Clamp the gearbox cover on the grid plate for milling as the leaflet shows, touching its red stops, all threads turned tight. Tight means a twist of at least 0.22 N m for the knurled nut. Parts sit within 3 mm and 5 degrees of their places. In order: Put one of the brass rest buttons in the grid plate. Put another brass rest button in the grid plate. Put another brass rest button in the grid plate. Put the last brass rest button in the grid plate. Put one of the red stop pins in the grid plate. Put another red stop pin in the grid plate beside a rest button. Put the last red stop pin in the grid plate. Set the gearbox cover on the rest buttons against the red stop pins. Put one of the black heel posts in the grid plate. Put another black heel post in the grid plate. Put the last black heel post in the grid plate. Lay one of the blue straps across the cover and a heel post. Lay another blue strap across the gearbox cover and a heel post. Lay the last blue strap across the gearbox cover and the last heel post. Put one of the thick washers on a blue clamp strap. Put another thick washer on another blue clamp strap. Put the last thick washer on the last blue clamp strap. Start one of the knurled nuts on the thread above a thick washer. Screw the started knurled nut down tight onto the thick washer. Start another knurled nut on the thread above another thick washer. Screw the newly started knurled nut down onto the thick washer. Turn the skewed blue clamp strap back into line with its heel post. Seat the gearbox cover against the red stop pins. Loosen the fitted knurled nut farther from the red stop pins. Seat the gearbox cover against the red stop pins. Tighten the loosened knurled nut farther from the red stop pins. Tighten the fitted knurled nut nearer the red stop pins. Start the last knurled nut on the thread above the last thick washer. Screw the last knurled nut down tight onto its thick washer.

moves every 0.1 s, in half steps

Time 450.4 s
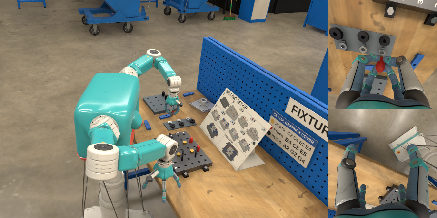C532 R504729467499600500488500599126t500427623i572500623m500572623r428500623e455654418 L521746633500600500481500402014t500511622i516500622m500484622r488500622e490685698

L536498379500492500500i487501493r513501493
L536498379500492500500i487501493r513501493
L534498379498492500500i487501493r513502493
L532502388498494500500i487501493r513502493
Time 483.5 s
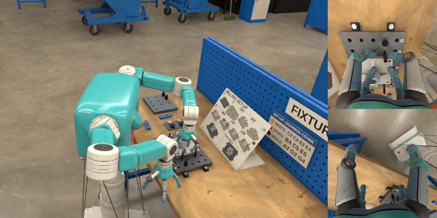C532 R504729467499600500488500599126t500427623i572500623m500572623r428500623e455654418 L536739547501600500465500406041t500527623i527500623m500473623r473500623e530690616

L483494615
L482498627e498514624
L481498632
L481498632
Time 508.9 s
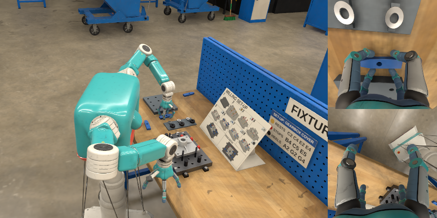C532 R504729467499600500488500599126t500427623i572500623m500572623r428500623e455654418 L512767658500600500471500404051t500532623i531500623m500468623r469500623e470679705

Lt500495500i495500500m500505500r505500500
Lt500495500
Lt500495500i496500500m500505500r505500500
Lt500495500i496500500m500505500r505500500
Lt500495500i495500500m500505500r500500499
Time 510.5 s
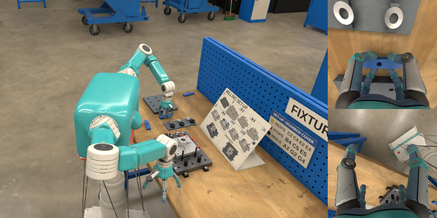C532 R504729467499600500488500599126t500427623i572500623m500572623r428500623e455654418 L512766658500600500471500404034t500523622i523500622m500476622r476500623e470679705

L503454493500498500500
L509430475500488500500
L517414451500476500500e521482493
L528414426500464500500
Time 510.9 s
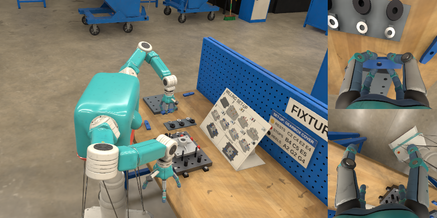C532 R504729467499600500488500599126t500427623i572500623m500572623r428500623e455654418 L515751651500600500483500401034t500523622i523500622m500476622r476500623e471674704

L534426406500456500500
L537440395500452500500
L540450388500452500500
L542458386500452500500
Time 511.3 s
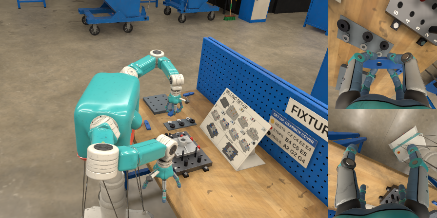C532 R504729467499600500488500599126t500427623i572500623m500572623r428500623e455654418 L524739628500600501518501402034t500523622i523500622m500476622r476500623e493683696

L541464384500452500500e615526412
L541472384500452500500e603514404
L541478382500452500500e593510395
L540484380500452498500
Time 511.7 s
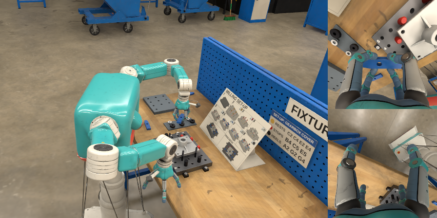C532 R504729467499600500488500599126t500427623i572500623m500572623r428500623e455654418 L533734603499600501551501414034t500523622i523500622m500476622r476500623e516687675

L542488380500452498500
L543492381500452498500
L541494382498452500500
L541496382498452500500
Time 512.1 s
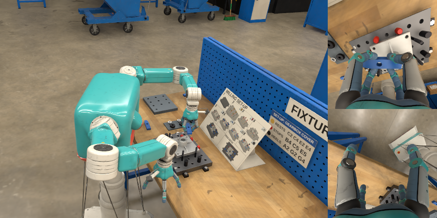C532 R504729467499600500488500599126t500427623i572500623m500572623r428500623e455654418 L543734577499600500578501437034t500523622i523500622m500476622r476500623e528688650

L541498384500454498500
L539506393500458498500
L532514406500462498500
L523524439500474498500t500485493m499523489
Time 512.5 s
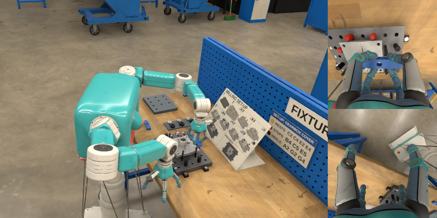C532 R504729467499600500488500599126t500427623i572500623m500572623r428500623e455654418 L550736555500600501593501463034t500523622i523500622m500476622r476500623e531688626

L512526471
L504516491498498498500
Lm499523489
Lm499523489
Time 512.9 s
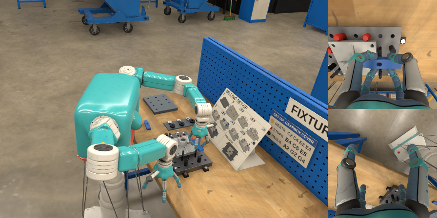C532 R504729467499600500488500599126t500427623i572500623m500572623r428500623e455654418 L552740553500600500594500465034t500523622i523500622m500476622r476500623e531690621

Lm499523489
Lm499523489
Lm499523489
L500500500m499523489
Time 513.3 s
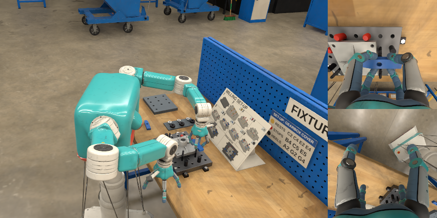C532 R504729467499600500488500599126t500427623i572500623m500572623r428500623e455654418 L552740553500600500594500465034t500523622i523500622m500476622r476500623e531690621

L500508502m499523489
L500512502m499523488
L500512502m499523488
L500512500m498523488
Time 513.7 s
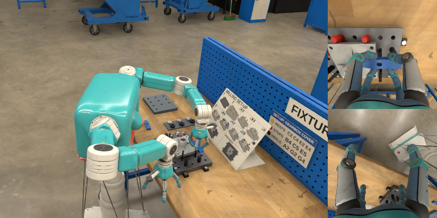C532 R504729467499600500488500599126t500427623i572500623m500572623r428500623e455654418 L552743553500600500594500465034t500523622i523500622m500476622r476500623e531691622

L498512500m498522489
L498516500m498522489
L498522500m498522489
L498524500m498523489
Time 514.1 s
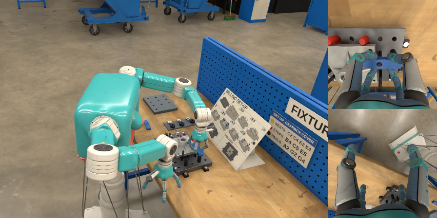C532 R504729467499600500488500599126t500427623i572500623m500572623r428500623e455654418 L552748553500600500594500465034t500523622i523500622m500476622r476500623e530694622

L498520500m498523489
L498514500m498523489
L500506500m498523489
L500500500m498523489
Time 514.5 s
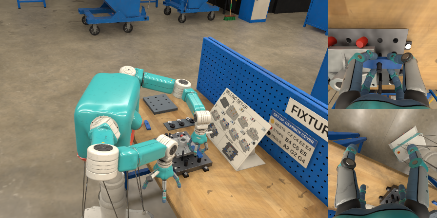C532 R504729467499600500488500599126t500427623i572500623m500572623r428500623e455654418 L552751553500600500594500465034t500523622i523500622m500476622r476500623e530696621

L498498500m498523489
Lm498523489
Lm498522489
Lm498522489
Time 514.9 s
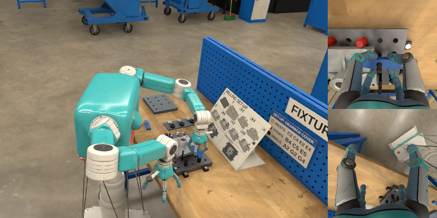C532 R504729467499600500488500599126t500427623i572500623m500572623r428500623e455654418 L552751553500600500594500465034t500523622i523500622m500476622r476500623e530696622

Lt500492497i489500496m499512495r513500495
Lt500501500i499500500m500501500r501500500
L498496498t500501500i501500500m500499500r499500500
Lt500502500i502500500m500498500r497500500
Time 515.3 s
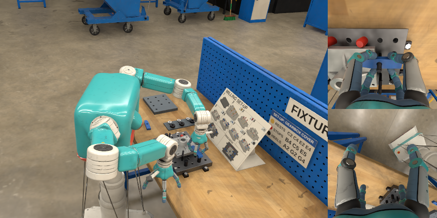C532 R504729467499600500488500599126t500427623i572500623m500572623r428500623e455654418 L552751553500600500594500465038t500525623i525500623m500474623r474500623e530696621

Lt500503500i503500500m500497500r497500500
Lt500508500i508500500m500492500r492500500
L498496500t500511500i511500500m500490500r490500500
L498494500t500508500i509500500m500492500r493500500
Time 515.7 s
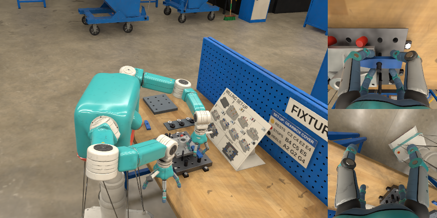C532 R504729467499600500488500599126t500427623i572500623m500572623r428500623e455654418 L552751553500600500594500465054t500534623i533500623m500467623r466500623e530696621

L500482500t500503500i504500500m500496500r497500500
L500466500m500499500
L498454500
L498446500
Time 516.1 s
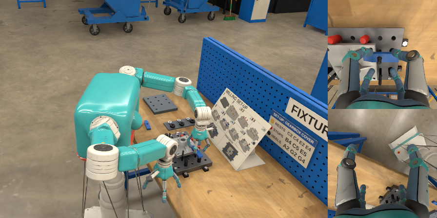C532 R504729467499600500488500599126t500427623i572500623m500572623r428500623e455654418 L552744553500600500594500465057t500535623i536500623m500464623r465500623e531693621

L498444500
L498448500
L498462500
hold
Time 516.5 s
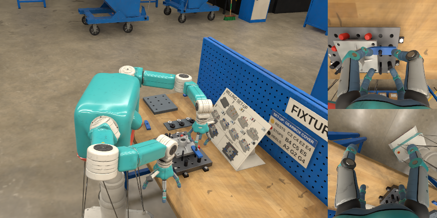C532 R504729467499600500488500599126t500427623i572500623m500572623r428500623e455654418 L552735553500600500594500465057t500535623i536500623m500464623r465500623e531687621

L500494500
hold
hold
R497498497 L497498497 B498501504
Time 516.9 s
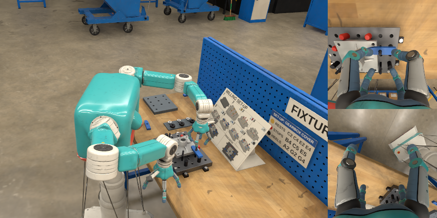C532 R504729467499600500488500599126t500427623i572500623m500572623r428500623e455654418 L552734553500600500594500465057t500535623i536500623m500464623r465500623e531687621

B494501515
B489501533
R497496503 L495496503 B483501552
L497496505 B479502566
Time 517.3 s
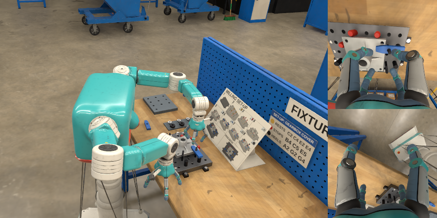C532 R506729471499600500480500598126t500427623i572500623m500572623r428500623e459655419 L547735560500600500596500472057t500535623i536500623m500464623r465500623e523687626

L498496502500498500500 B477502579
R502498502 L500498502 B475503587
B475504588
B477506584
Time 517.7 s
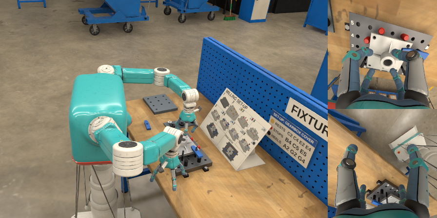C532 R511729483499600499463500593126t500427623i572500623m500572623r428500623e474654423 L536734578500600500600500491057t500535623i536500623m500464623r465500623e501687638

B481508575
B485510561
B490512542
R498498498 L500498498
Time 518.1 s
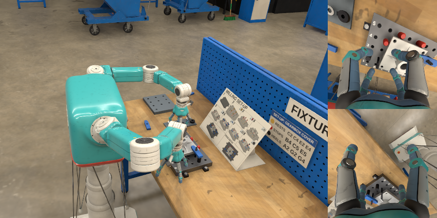C532 R516729492499600499452500588126t500427623i572500623m500572623r428500623e487654429 L528734590500600500600500503057t500535623i536500623m500464623r465500623e485687646

R500498498 L502498498
R499498496 L501498496500502500500
hold
hold
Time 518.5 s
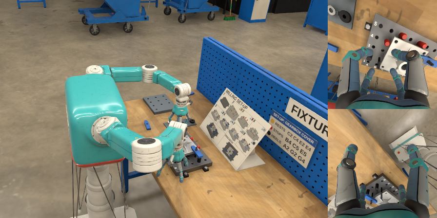C532 R516729492499600499451500587126t500427623i572500623m500572623r428500623e488655429 L528734590500600500600500503057t500535623i536500623m500464623r465500623e483687646

hold
L498498502t500501500i501500500m500499500r499500500 B500500500
L484498512t500504500i503500500m500497500r497500500
L467496528500502500500
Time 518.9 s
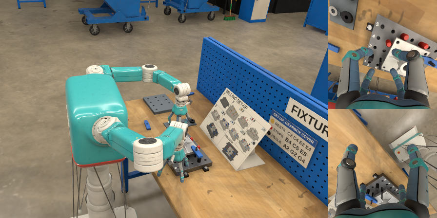C532 R517729493499600499451500587126t500427623i572500623m500572623r428500623e489655429 L527735592500600500600500503060t500537623i537500623m500463623r463500623e483687648

L443496548500510500500r497500500
R496496499 L428500564500520500500t500501500
L419506574500526500500
L413512577500528500500
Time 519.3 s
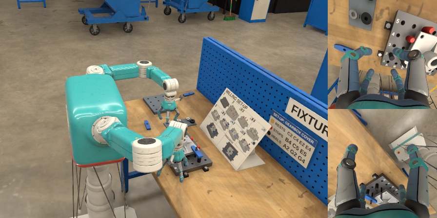C532 R516729492499600499451500587126t500427623i572500623m500572623r428500623e488655429 L513735604501600500600499490064t500539623i538500623m500462623r462500623e474688664

L411520578500530500500
L413530577500530502500
L417542575500530502500
L422552569500530502500
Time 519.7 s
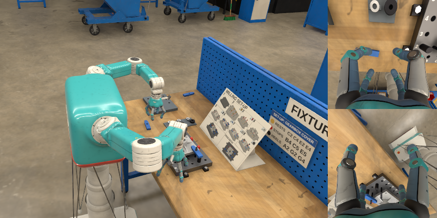C532 R516729492499600499451500587126t500427623i572500623m500572623r428500623e488655429 L492744622500600500594500466064t500539623i538500623m500462623r461500623e458692683

L433564558500528500500
L451570544500524500500
L471560525500518502500
L488542511
